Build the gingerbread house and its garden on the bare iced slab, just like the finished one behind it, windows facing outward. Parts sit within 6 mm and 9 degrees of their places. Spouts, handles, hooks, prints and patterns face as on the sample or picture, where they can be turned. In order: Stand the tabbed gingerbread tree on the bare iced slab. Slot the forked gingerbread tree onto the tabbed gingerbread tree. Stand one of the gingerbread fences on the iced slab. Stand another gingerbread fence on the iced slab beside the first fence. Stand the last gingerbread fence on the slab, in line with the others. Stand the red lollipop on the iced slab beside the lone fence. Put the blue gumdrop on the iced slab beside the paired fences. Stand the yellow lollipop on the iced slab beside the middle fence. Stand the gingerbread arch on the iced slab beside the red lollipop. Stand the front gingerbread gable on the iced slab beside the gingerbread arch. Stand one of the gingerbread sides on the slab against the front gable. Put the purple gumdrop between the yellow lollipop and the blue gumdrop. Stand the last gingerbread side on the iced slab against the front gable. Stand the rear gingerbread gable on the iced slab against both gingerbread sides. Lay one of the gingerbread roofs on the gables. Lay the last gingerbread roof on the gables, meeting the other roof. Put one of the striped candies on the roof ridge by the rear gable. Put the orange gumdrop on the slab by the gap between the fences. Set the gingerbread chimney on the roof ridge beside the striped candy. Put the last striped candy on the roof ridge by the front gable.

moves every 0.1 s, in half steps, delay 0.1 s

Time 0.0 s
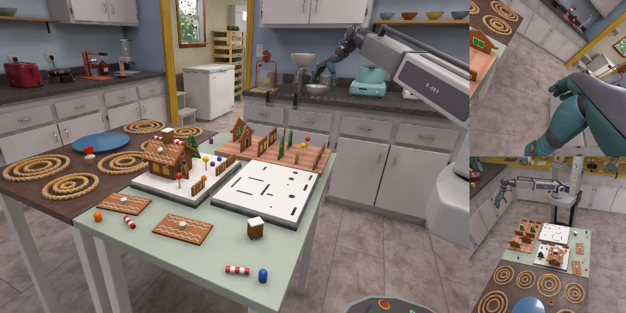C525 R602549564500600500431500572093t515490622i521603619m504605623r487605619l472601598e630506524

hold
R498502500
Re502500500
Re502498500
Re500496500
Re500496498
Re500496500
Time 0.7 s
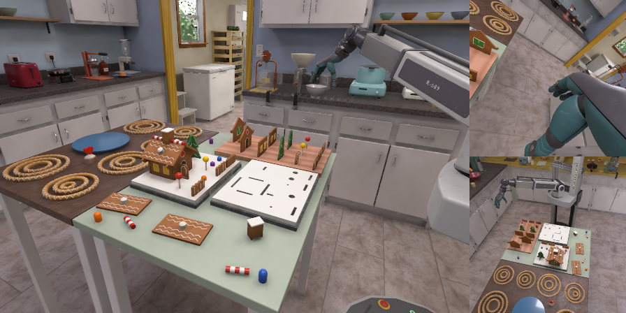C525 R601549564500600500431500572093t515490622i521603619m504605623r487605619l472601598e630505523

Re501496498
Re500496498
R500500500
hold
hold
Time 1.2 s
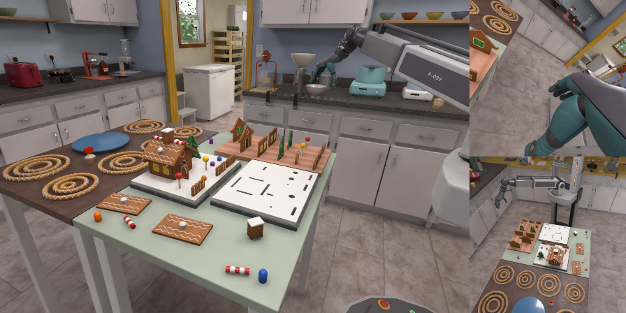C525 R601549564500600500431500572093t515490622i521603619m504605623r487605619l472602598e630504523

R499498502
hold
hold
hold
B493499500
B481497500
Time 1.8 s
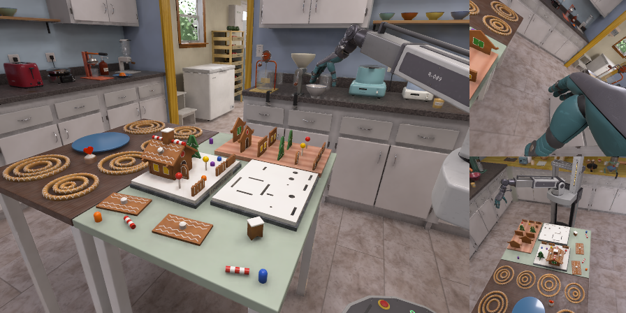C525 R601549564500600500431500572093t515490622i521603619m504605623r487605619l472602598e630504523

B467495500
B455493499
B446492499
B441491499
B440491499
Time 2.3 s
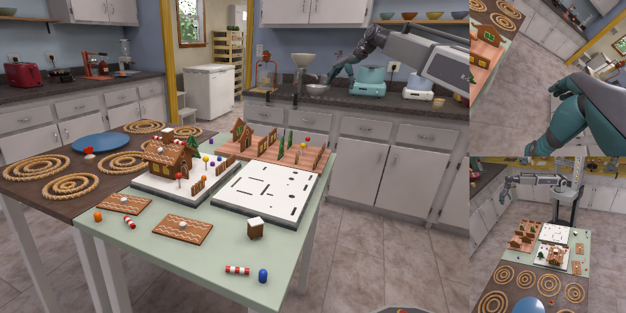C525 R619549551500600500431500573093t515490622i521603619m504605623r487605619l472602598e645504511

B442491499
B449492500
B459494500
B472496500
B486498500
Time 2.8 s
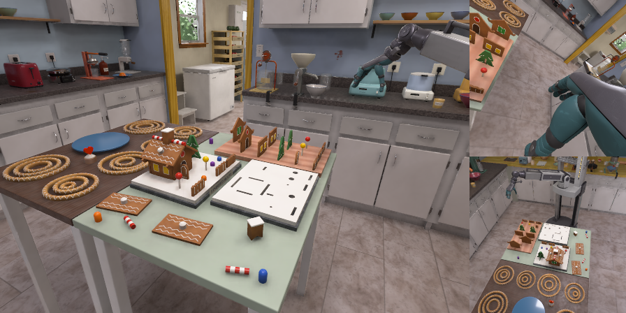C525 R641548534500600500431500573093t515490622i521603619m504605623r487605619l472602598e667504494

hold
hold
hold
hold
hold
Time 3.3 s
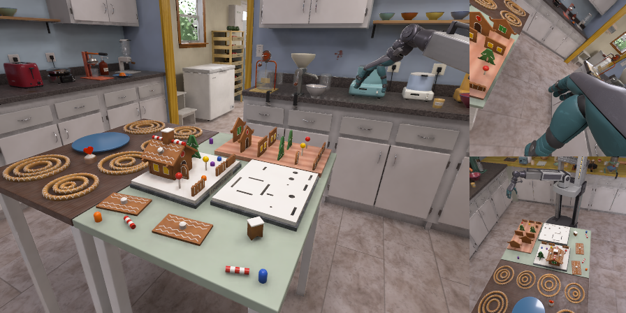C525 R642549533500600500431500573093t515490622i521603619m504605623r487605619l472602598e670504492

hold
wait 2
Ri498500500m500490501r500496501
Ri496500500m500468497r500473503l501488505
Ri495500500m501444480r501445490l504462505
Rm502448469r503438468l508441489
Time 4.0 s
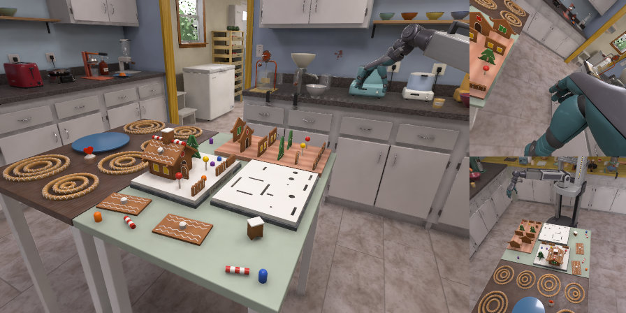C525 R642549533500600500431500573089t515490622i518603619m504584623r487589623l472595602e670504492

Rm502467473r504455457l508447470
Ri499500500r502480472l507470472
Rm501494492r501495489l504489480
Rm500496493r500499497
R491502498t500503500i500498501r501499495l502498495
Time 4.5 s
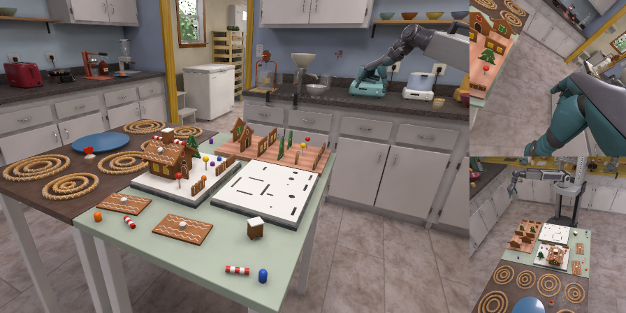C525 R642549533500600500431500573066t515490622i516603619m506538591r491532583l481533574e670504492

R473508492500498500500t500506500i500495502
R451514483500494500500t500509500i500492502r500499497
R426518472500492500500t500511500i500490503
R408520466500490500500t500511500i500490502
R401522466500490500500t500511500
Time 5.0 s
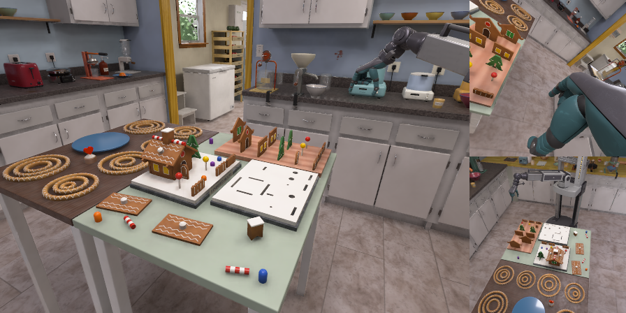C525 R630552528500600500428500570049t515501622i516594621m506536587r491531579l482532571e663507489

R401524466500488500500t500510500i500493501
R401524464500488500500t500508500i500492501
R401524464498490500500t500506500i499489501
R401526466499490502500t500505500i499489500
R401528466500490502500t500504500i500489500
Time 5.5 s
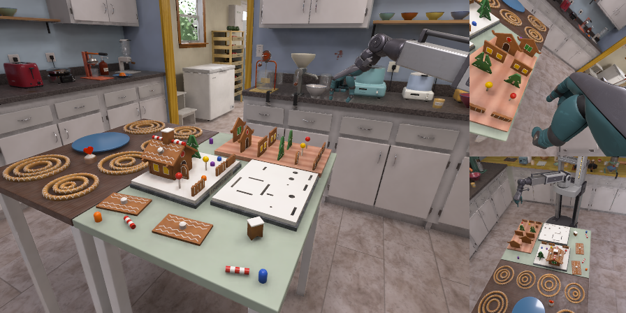C525 R604558518501600500422501562029t515514622i515580623m506536587r491531579l482532571e642511483

R403528465500490500500t500505500i500492500
R403530463500488500500t500506500i500495500
R403532465500488502500t500507500i500494500
R404534467499490502500t500507500
R406536467498490500500t500504500
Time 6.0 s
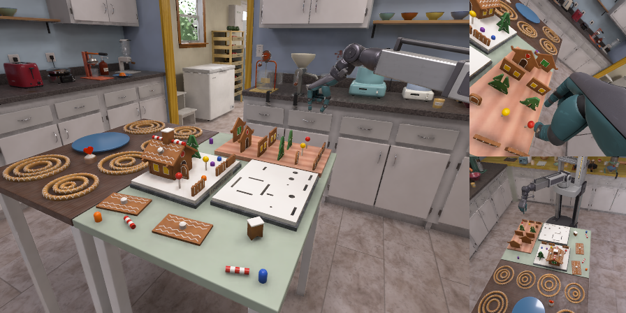C525 R578566508501600500416500554015t515523622i515568623m506536587r491531579l482532571e620518478

R410542468500490500500t500505500
R413546469500490502500t500503499i500496499r500500499
R419552472500492502500t500510497i501490498m500499497r500499497l501500498
R437554476500494502500t500502500i500501500m501500500r500500499l500501500
R457550485498494500500t500506499i500497500m500500499r500500498l500501500
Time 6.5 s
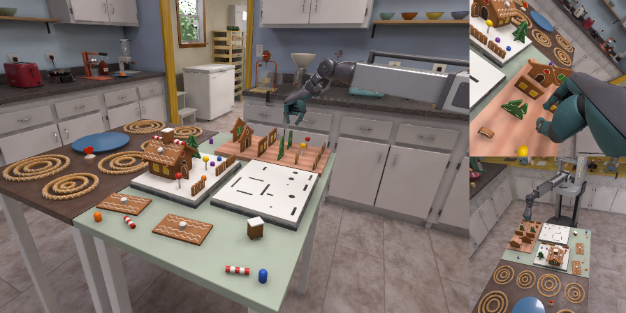C525 R555578500501600500412501547002t515531621i516560622m506536585r491531578l482532570e600528473

R478538493t502513496i502489497m500499497r500499496l501500497
R493528497t502521491i503479493m500498496
R500512500t499493502i499507501m500501502r500500501l500500502
Ri498514503m500501503
R500500502t499488504
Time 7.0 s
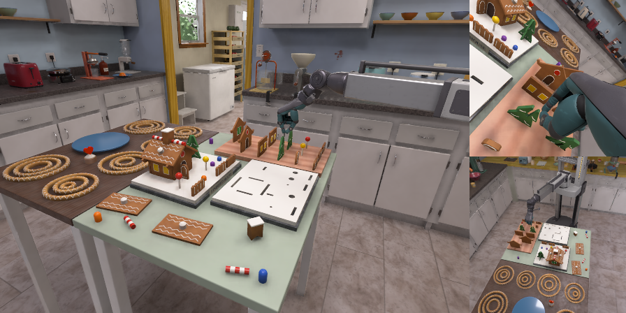C525 R550586498501600499411501545000t516538619i517557621m506535585r491531576l482532568e595536472

Rm500501501
hold
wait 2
R501498504
hold
R502500501
